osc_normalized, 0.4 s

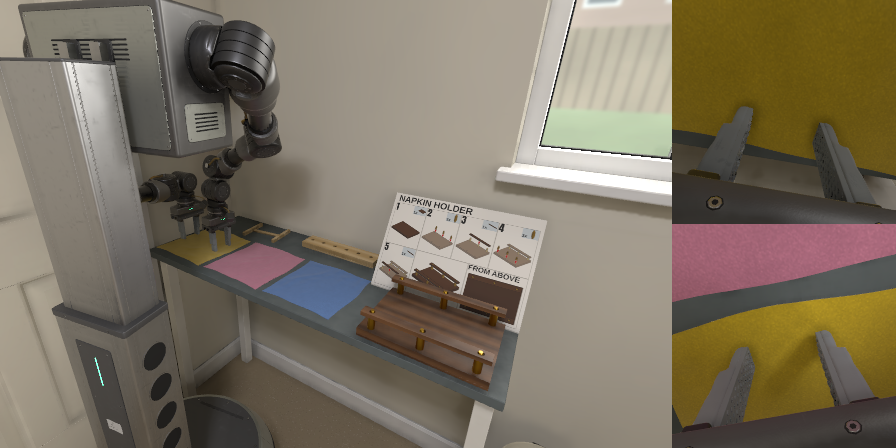R 377 90 23, 0 0 -100, -98 22 0, 50. L 416 265 22, 0 0 -100, -98 22 0, 50. Base. Camera -560 -684 576, 88 31 -37, 35 -94 3

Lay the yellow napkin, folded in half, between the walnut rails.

[-0.004, 0.001, -0.038, 0.000, 0.000, 0.000, 0.08, 0.000, 0.001, -0.041, 0.000, 0.000, 0.000, 0.10, 0.000, 0.000, 0.000]
